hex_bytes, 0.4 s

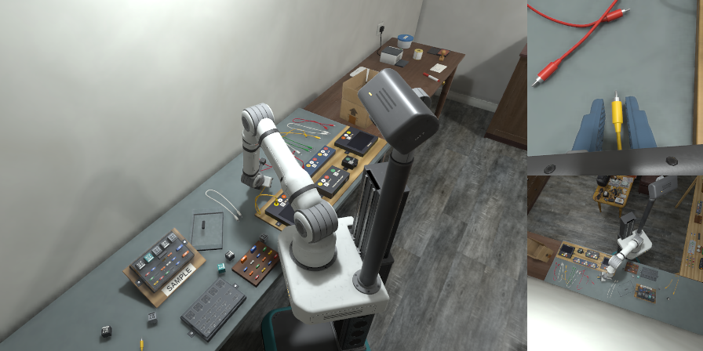R -36 1250 1305, 27 71 65, 92 0 -39, 20. Base. Camera 1279, -3 68 73, 100 4 0

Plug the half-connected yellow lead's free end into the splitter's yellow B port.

7878028778107FD7ECD05800800800
